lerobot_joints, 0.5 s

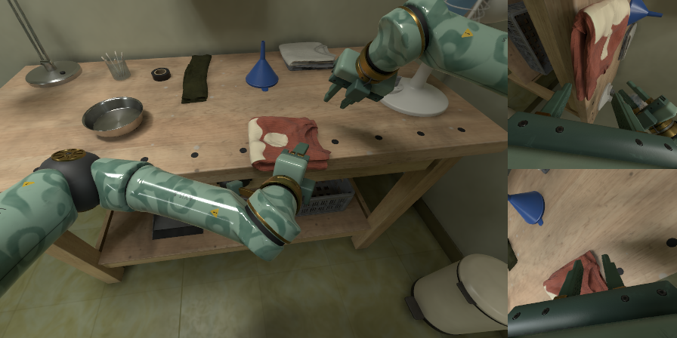R joints 101 43 -83 94 -132 84 46, 646 -196 981, 49 16 -86, -22 -93 -30, 33. L joints 80 10 -96 118 33 -104 30, 490 -93 925, 84 -37 -39, 36 -14 92, 69. Torso joints 249. Base. Head 0 50. Camera 182 0 1279, 64 0 -77, 0 -100 0
{"right_j1.pos": 100.7, "right_j2.pos": 42.9, "right_j3.pos": -82.7, "right_j4.pos": 94.3, "right_j5.pos": -132.3, "right_j6.pos": 84.0, "right_j7.pos": 46.5, "right_grip.pos": 30, "left_j1.pos": 80.3, "left_j2.pos": 9.8, "left_j3.pos": -96.0, "left_j4.pos": 117.9, "left_j5.pos": 32.6, "left_j6.pos": -103.7, "left_j7.pos": 30.0, "left_grip.pos": 62, "t1.pos": 249.0, "forward.pos": 0.0, "left.pos": 0.0, "turn_left.pos": 0.0, "pan.pos": 0.0, "tilt.pos": 50.0}

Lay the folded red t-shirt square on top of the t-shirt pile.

{"right_j1.pos": 99.9, "right_j2.pos": 44.6, "right_j3.pos": -84.7, "right_j4.pos": 98.5, "right_j5.pos": -137.2, "right_j6.pos": 75.8, "right_j7.pos": 36.5, "right_grip.pos": 32, "left_j1.pos": 79.8, "left_j2.pos": 8.7, "left_j3.pos": -99.2, "left_j4.pos": 112.0, "left_j5.pos": 26.9, "left_j6.pos": -98.1, "left_j7.pos": 29.7, "left_grip.pos": 62, "t1.pos": 249.0, "forward.pos": -0.1, "left.pos": 0.0, "turn_left.pos": 0.0, "pan.pos": 0.0, "tilt.pos": 50.0}
